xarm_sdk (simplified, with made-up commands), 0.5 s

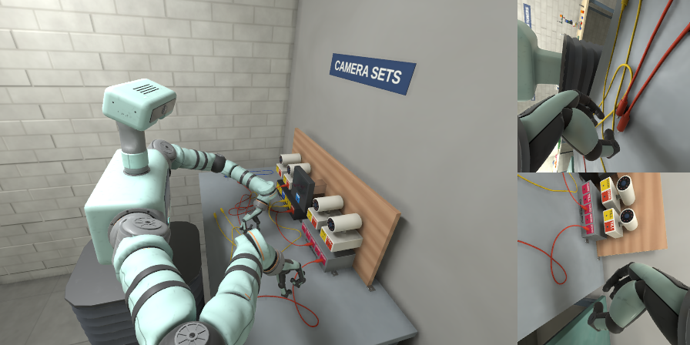R 411 -305 192, 20 -44 -88, 91 42 0, 11, tips 14 22 91, 15 56 92, 6 36 62. L 392 96 32, 5 -48 -88, 99 10 0, 12, tips 14 -23 90, 14 -57 91, 6 -37 62. Base. Camera 181 -668 779, 25 84 -48, 96 -26 5
right.set_servo_cartesian([410.6, -304.5, 191.7, -179.7, 28.8, 114.7])
right.set_gripper_position(121)
right.move_thumb(14.2, 22.3, 90.6)
right.move_index(14.6, 56.3, 91.5)
right.move_middle(5.6, 36.4, 61.9)
left.set_servo_cartesian([392.3, 96.0, 32.2, -179.8, 28.9, 95.9])
left.set_gripper_position(123)
left.move_thumb(14.4, -22.5, 90.5)
left.move_index(14.3, -56.8, 91.4)
left.move_middle(5.6, -36.9, 62.2)
base.move(0.0, 0.0, 0.0)

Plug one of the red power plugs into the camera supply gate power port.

right.set_gripper_position(122)
right.move_thumb(14.4, 22.0, 90.5)
right.move_index(14.9, 56.3, 91.5)
right.move_middle(5.6, 36.7, 61.6)
left.set_servo_cartesian([393.5, 97.4, 30.9, -180.3, 28.8, 95.4])
left.set_gripper_position(125)
left.move_index(14.5, -57.5, 91.5)
left.move_middle(5.6, -37.0, 61.7)
